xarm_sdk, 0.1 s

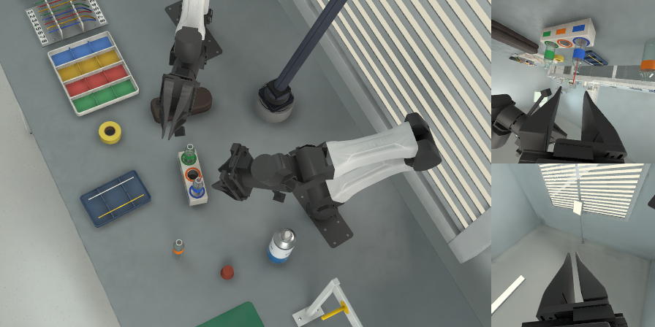R 361 56 291, 64 67 38, -71 70 -2, 10. L 275 152 146, 53 -70 -48, 79 61 -1, 40. Camera 746 647 1702, -32 -29 -90, -83 54 12
right.set_servo_cartesian([360.9, 56.3, 290.8, -3.8, 67.9, 42.1])
right.set_gripper_position(112)
left.set_servo_cartesian([275.3, 152.2, 145.6, -179.1, 61.3, 128.6])
left.set_gripper_position(454)

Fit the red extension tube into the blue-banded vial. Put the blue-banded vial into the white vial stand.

finish()
